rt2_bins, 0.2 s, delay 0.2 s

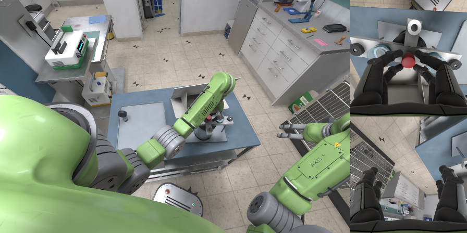R 494 -351 342, 41 -15 -90, 3 99 -15, 126, tips 18 -74 147, 18 74 147, -18 74 147, -18 -74 147. L 532 11 206, 0 0 -100, -55 83 0, 23, tips 18 19 147, 18 -20 147, -18 -19 147, -18 19 146. Base. Head 23 57. Camera 98 26 829, 50 21 -84, 39 -92 0

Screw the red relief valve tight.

0 128 128 128 128 128 128 0 128 128 128 128 128 128 128 128 128 128 128 128 128 128 128 128 128 208 207 128 128 128 128 128 128 128 128 128 128 128 128 128 128 128 128 128
